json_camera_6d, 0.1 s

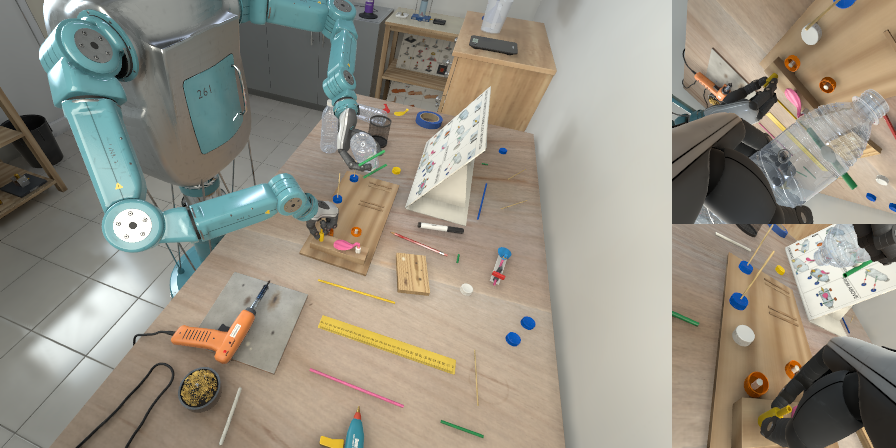R -38 24 898, -6 69 72, 82 -37 43, 2, tips 16 34 124, 16 58 126, 6 44 68. L 94 -166 863, 76 62 -19, 63 -77 3, 31, tips 15 -22 124, 21 -68 125, 4 -68 125. Base. Camera 1471, 7 -69 -72
{"right": {"position": [-0.038, 0.024, 0.898], "rotation": [-0.566, -0.618, 0.546, 0.822, -0.375, 0.429], "gripper": 0.002, "thumb": [0.016, 0.034, 0.124], "index": [0.016, 0.058, 0.126], "middle": [0.006, 0.044, 0.068]}, "left": {"position": [0.094, -0.166, 0.863], "rotation": [0.125, 0.143, 0.982, 0.632, -0.774, 0.032], "gripper": 0.031, "thumb": [0.015, -0.022, 0.124], "index": [0.021, -0.068, 0.125], "middle": [0.004, -0.068, 0.125]}, "base": [0.000, 0.000, 0.000]}

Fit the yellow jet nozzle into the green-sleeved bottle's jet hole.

{"right": {"position": [-0.038, 0.020, 0.893], "rotation": [-0.566, -0.618, 0.546, 0.822, -0.374, 0.429], "gripper": 0.001, "thumb": [0.016, 0.044, 0.121], "index": [0.017, 0.047, 0.122], "middle": [0.006, 0.044, 0.066]}, "left": {"position": [0.094, -0.166, 0.863], "rotation": [0.125, 0.143, 0.982, 0.632, -0.774, 0.032], "gripper": 0.016, "thumb": [0.016, -0.032, 0.122], "index": [0.021, -0.059, 0.123], "middle": [0.004, -0.065, 0.124]}, "base": [0.000, 0.000, 0.000]}
